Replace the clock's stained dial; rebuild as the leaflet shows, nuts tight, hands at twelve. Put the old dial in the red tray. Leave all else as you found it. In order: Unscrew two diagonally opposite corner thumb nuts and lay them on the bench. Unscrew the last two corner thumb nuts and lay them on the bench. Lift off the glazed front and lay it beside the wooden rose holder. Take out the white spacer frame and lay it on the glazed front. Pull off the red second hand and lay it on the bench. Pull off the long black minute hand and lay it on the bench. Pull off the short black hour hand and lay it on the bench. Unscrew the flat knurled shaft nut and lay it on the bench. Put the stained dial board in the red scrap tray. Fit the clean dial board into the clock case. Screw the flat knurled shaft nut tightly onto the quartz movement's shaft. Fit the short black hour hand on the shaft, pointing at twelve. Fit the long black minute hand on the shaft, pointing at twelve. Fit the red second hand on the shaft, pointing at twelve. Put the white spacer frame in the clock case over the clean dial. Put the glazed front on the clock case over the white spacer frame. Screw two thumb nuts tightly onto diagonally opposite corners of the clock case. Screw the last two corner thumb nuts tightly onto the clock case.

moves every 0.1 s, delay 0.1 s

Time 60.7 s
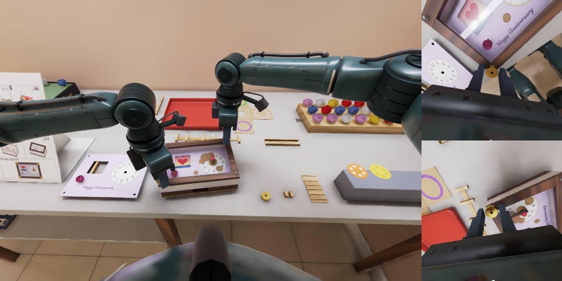C545 R511600350500600500481500402030e573533309 L470598312500600500551500414030e396546294 E500544

R499499500500556500500e498494500 L500500500501556500500e499495501
R500500500500555501500 L500500500501555500500
R500500500500555501500e500495499 L500500500500555500500
R500501500500556500500 L500500500500556500500
R500500500500556500500 L500500500501556500500
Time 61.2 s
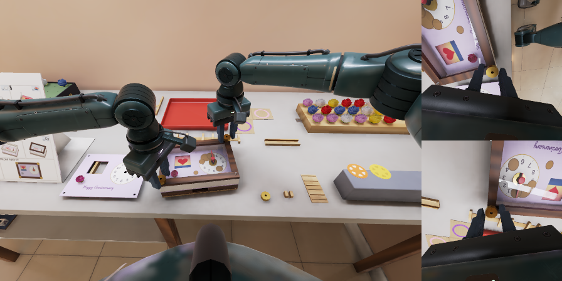C545 R511600351500600500403500476030e572530309 L470598312500600499444500417030e396545294 E500544

R500499500500556501500e500494499 L500500500501556500500
R500500500500556501500 L500500500500556500500
R500500500500556500500 L500500500500556500500
R500500500500556500500e498494499 L500500500501556500500e500496499
R500500500501555500500 L500500500501556500500
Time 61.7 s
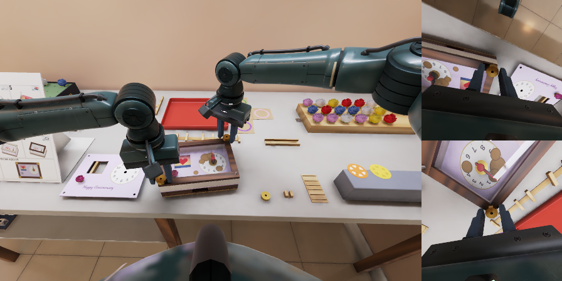C545 R511600350500600500423500563030e572529309 L470598312500600499400500496030e396545294 E500544

R500500500501553500500 L500500500500553500500
R500500500500541501500e499494499 L500500500500540500500
R500499500500526501500 L500500500500526500500
R500499500500512500500 L500500500500513500500
hold
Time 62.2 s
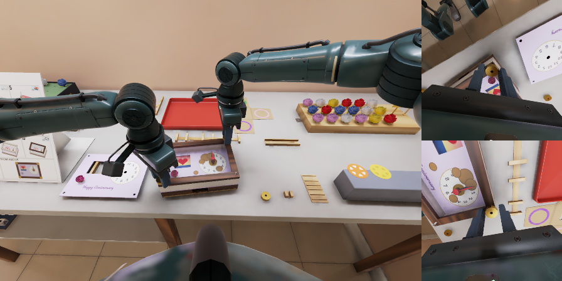C545 R511600351500600500495500600030e571525309 L469598312500600500430500571030e396544294 E500544

R500501500
R500501500500500500470 L500500500500499500470
R500500500
hold
hold
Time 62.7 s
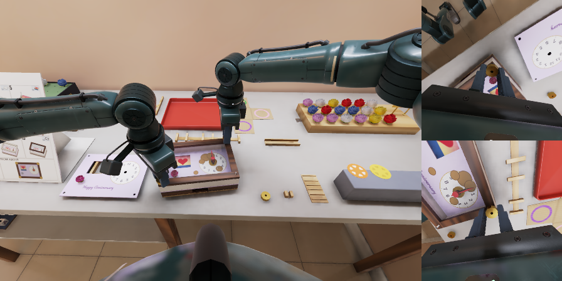C545 R511600351500600500496500600023e571526309 L469598312500600499431501572023e396544294 E500544

hold
hold
R500500500500477500500 L500500500500477500500
R500500500500454500500 L500500500500454500500
R500500500500445500500e502505501 L500500500500445500500e500498501
R500500500500444499500 L500500500500445500500
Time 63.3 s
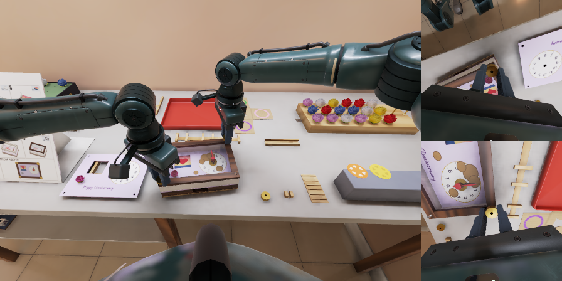C545 R511600350500600500464500593022e572527309 L469598312500600500411500546022e396545294 E500544

R500500500500444499500 L500500499500445500500
R500500500500444499500e500504501 L501500499500444500500
R500500500500444499500 L501500500499444500500
R500500500500444499500 L501500500499444500500
R500500500500445499500e500504500 L501500500500444500500e500499499
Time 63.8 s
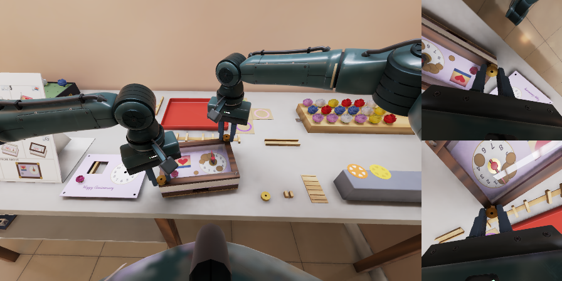C545 R511600351500600500400500507022e573531309 L469599312500600500421500439022e396545294 E500544

R500500499500445499500 L501500500500444500500
R500500499500444499500 L501500501500444500500
R499500499500444498500e497502501 L501500501500444500500
R499500499500444498500 L501500501500444499500
R499500499500444499500 L501500501500444499500e500499500
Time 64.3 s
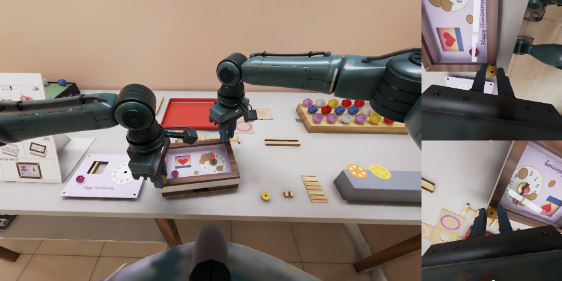C545 R511600351499600500434500425022e573532309 L469598312500600500501500400022e396546294 E500544

R499500499500443499500 L501500502500444499500
R499500499500443499500e500501500 L501500502500444499500
R499500499500444499500 L501500502500444499500
R499500499499444499500 L501500502500444499500
R499500498499444499500e499502500 L500500502500444499500e500501499
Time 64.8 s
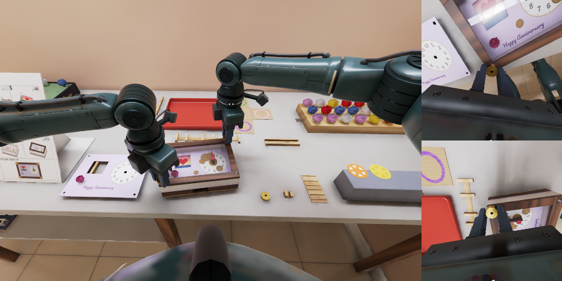C545 R511600351500600501540501409022e574535309 L469598312500600500591500458022e396546294 E500544

R499500498499444499500 L500500502500444499500
R499500499499444499500 L500500502500444499500
R499500499499444499500e499501500 L501500502500444499500e501502500
R499500499499444499500 L500500502500444499500
R499500499499444499500 L500500502500444500500
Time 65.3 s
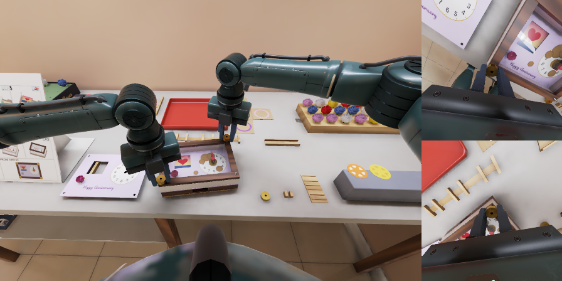C545 R511600351500600500599500488022e574536309 L470598312500600500583500556022e396547294 E500544

R499500499500444499500e499501500 L500500502500444500500e500499500
R499500499500446499500 L500500501500446500500
R500500499500459499500 L500500501500459500500
R500500499500474499510 L500500501500474500510
R500500500500488499508 L500500500500487500508
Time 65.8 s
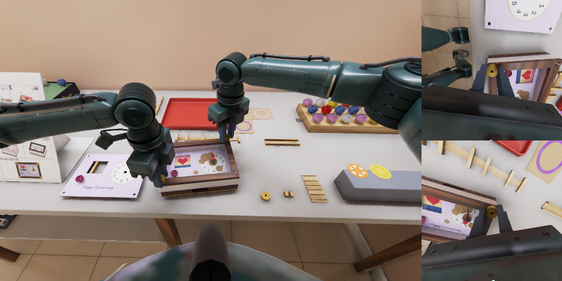C545 R511599351500600500573500569022e574537309 L470598312500600500509500600022e396547294 E500544

R500500500500496499500
hold
R500500500500500500500
hold
hold
R500500500500523500500e499496500 L500500500500523500500
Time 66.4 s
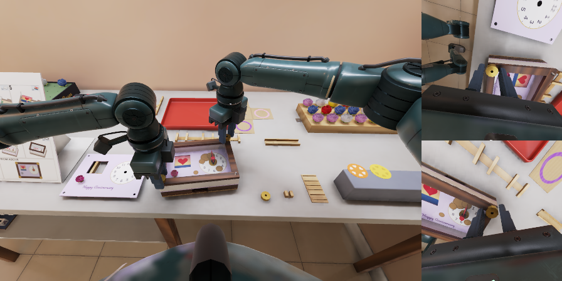C545 R511599350500600500567500574030e574537309 L470598312500600500502500600030e396548294 E500544

R500500500500546500500 L500500500500546500500
R500500500500555501500 L500500501501555500500
R500501500500556501500e500498500 L500500500501556500500
R500500500500556500500 L500500500500556500500
R499499500500556500500 L500500500500556500500
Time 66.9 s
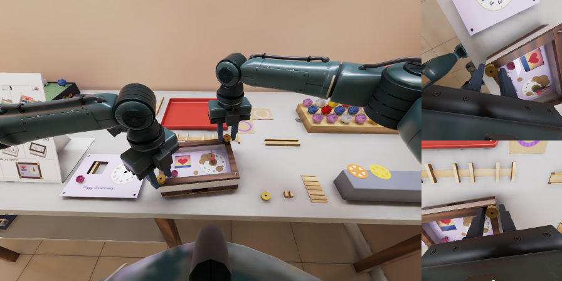C545 R511600350500600500600500509030e574536309 L470598312500600500569500573030e396547294 E500544

R500500500501556500500e500496500 L500500500500556500500e500495501
R501500500501556500500 L500500500500556500500
R500499500500555501500 L500500500500555500500
R500500500500556501500e500498500 L500500500500555500500
R500501500500556500500 L500500500501556500500
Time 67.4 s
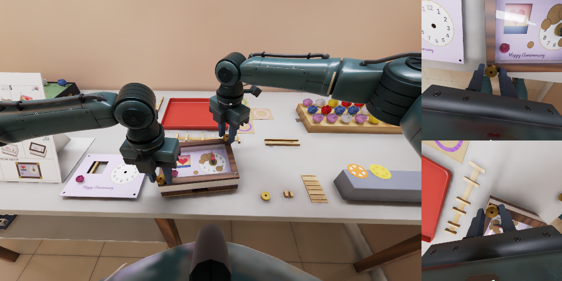C545 R511599351500600500559500419030e573535309 L470598312500600500598500479030e396546294 E500544

R500500500500556500500e498495500 L500500500501556500500
R500500500500556501500 L500500500500556501500
R500499500500556501500 L500500500500556501500
R500500500500556500500e499494499 L500500500500556500500
R500500500500555500500 L500500500500556500500
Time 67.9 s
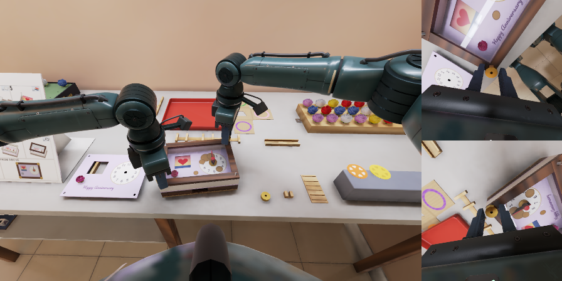C545 R511600350500600500461500408030e573533309 L470599312500600500532500405030e396546294 E500544

R500500500500556500500 L500500500500556500500
R500500500500556501500e500496500 L500500500500556500500e498496501
R500500500501556501500 L500500500500556500500
R500500500501555500500 L500499500501555500500
R500500500500556500500e499495499 L500500500501555500500
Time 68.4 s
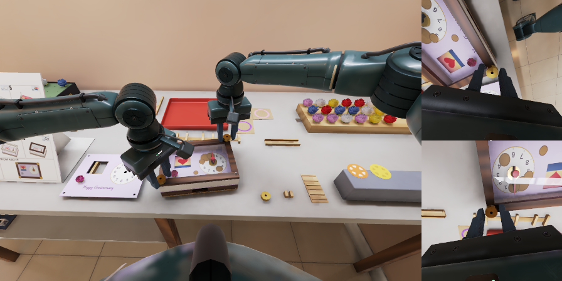C545 R511600350500600501400500496030e573530309 L470598312500600499428500431030e396545294 E500544

R500500500500556501500 L500500500500556500500
R500500500500556501500e498495500 L500500500500556500500
R500500500500556501500 L500500500500556500500
R500499500500555500500e497492499 L500500500501556500500
R500500500500553500500 L500500500500553500500
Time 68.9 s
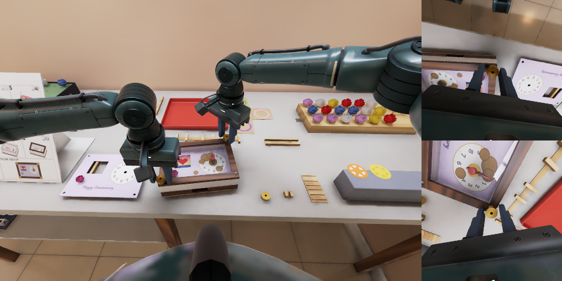C545 R511600351500600500437500578030e572528309 L470598312500600500401500516030e396544294 E500544

R499500500500541501500 L500500500500540500500
R500500500500526501500 L500500500500526500500e500497500
R500500500500512500500 L500500500500513500500
R500500500
hold
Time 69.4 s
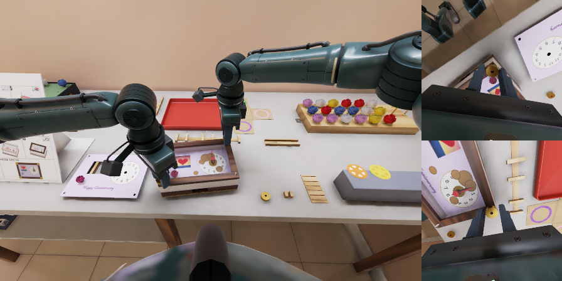C545 R511600351500600500496500600030e571526309 L469599312500600500431500572030e396544294 E500544

R500500500500500500470 L500500500500499500470
hold
hold
hold
hold
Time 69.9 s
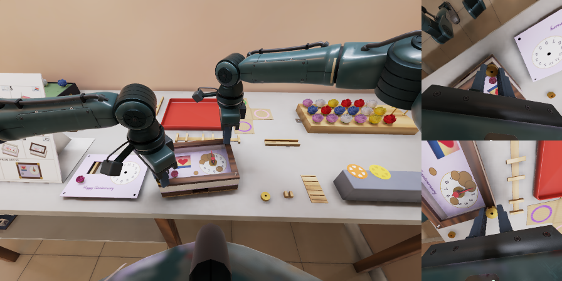C545 R511600350500600500496500600022e571526309 L469599312500600500430500572022e396544294 E500544

hold
R500500500500477500500 L500500500500478500500
R500500500500454500500 L500500500500455500500
R500500500500445499500e502504500 L500500500500445500500e499500501
R500500500500445499500 L500500500500444500500
R500500500500444499500 L500500500500444500500
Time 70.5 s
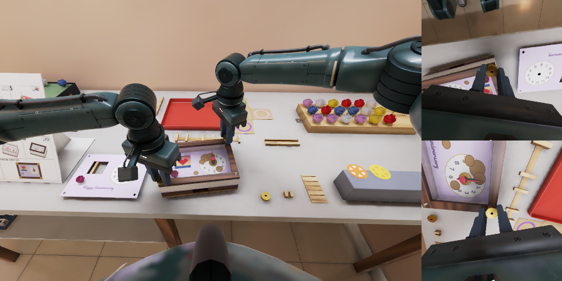C545 R511600350500600500438500578022e572528309 L469598312500600500402500517022e396544294 E500544

R500500500500444499500e501503500 L501500500500444500500
R500500500500444499500 L501500500500444499500e501500500
R500500500500444499500 L501500500500444499500
R500500500500444499500 L501500500500444499500
R500500500500444499500e500504500 L501500500500444499500e500500499
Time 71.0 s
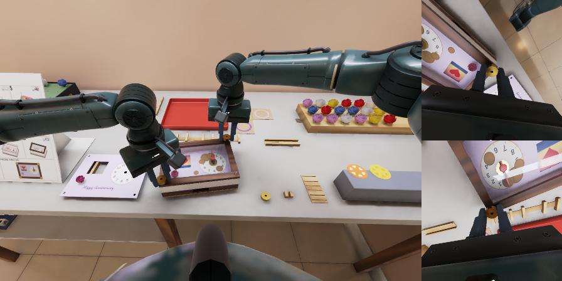C545 R511600351500600500401500487022e573531309 L469599312500600500435500424022e396545294 E500544

R500500500500444499500 L501500500500444499500
R499500499500444499500 L501500501500445499500
R499500499500444499500e498502501 L501500501500444499500
R499500499500444499500 L501500501500444499500
R499500499500444499500 L501500501500444499500e500498500
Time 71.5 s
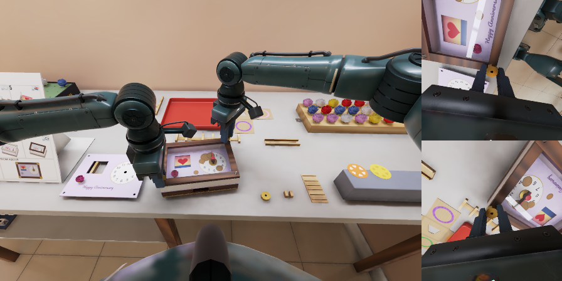C545 R511599351499600500451500413022e573533309 L469598312500600500521500402022e396545294 E500544

R499500499500444499500 L501500501500444499500
R499500498500444499500e500501500 L501500502500444499500
R499500498500444499500 L501500502500444499500
R498500498500444499500 L501500502500444499500
R498500499500443499500e500503500 L501500502500444499500
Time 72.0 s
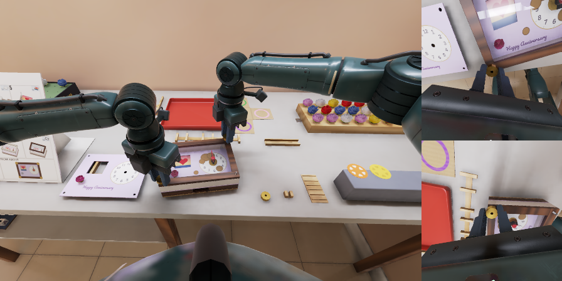C545 R511600351500600500549500413022e574534309 L469598312500600500595500468022e396546294 E500544

R498500498499443499500 L500500502500444499500
R499500498499444499500e499499500 L500500502500444500500
R499500498499444499500 L500500502500444500500e500501500
R499500499499444499500 L501500501500444500500
R499500499499444499500 L501500501500444500500
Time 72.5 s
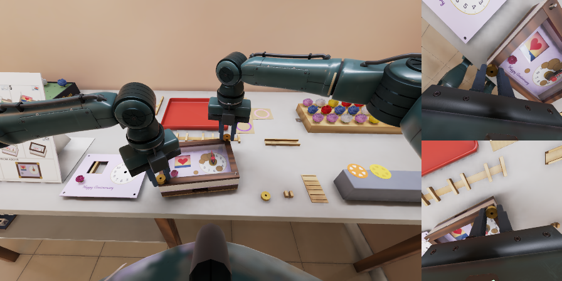C545 R511599351500600501600500498022e574535309 L469598312500600499576500565022e396547294 E500544

R499500499499447499500 L500500501500446500500e500501500
R500500499500459499500 L500500501500459500500
R500500499500474499510 L500500501500474500510
R500500499500487499508 L500500500500487500508
hold
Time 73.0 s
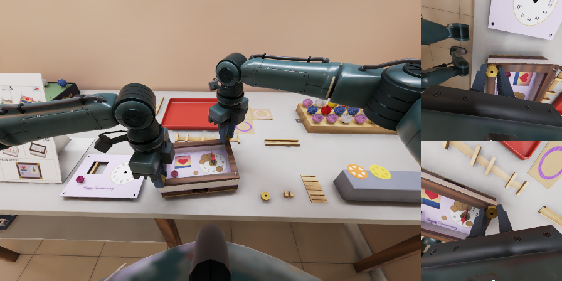C545 R511600351500600500570500571026e574537309 L469598312500600500505500600022e396548294 E500544

R500500500500500500500
hold
hold
hold
hold
R500500500500523500500e499497500 L500500500500523500500
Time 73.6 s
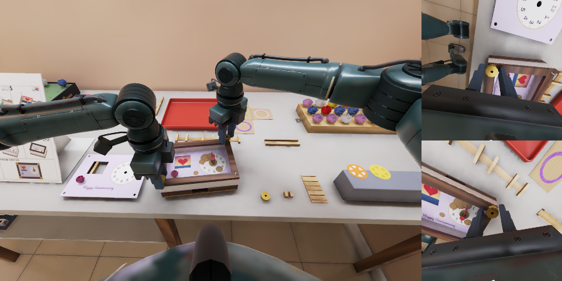C545 R511600350500600500568500574030e574537309 L469598312500600500502500600030e396548294 E500544

R500500500500546500500 L500500500500546500500
R500500500500555501500 L500500500500555500500e499497500
R500500500500555501500 L500500500501556500500
R500500500500556500500e499497500 L500500500501556500500
R500500500500556500500 L500500500500556500500
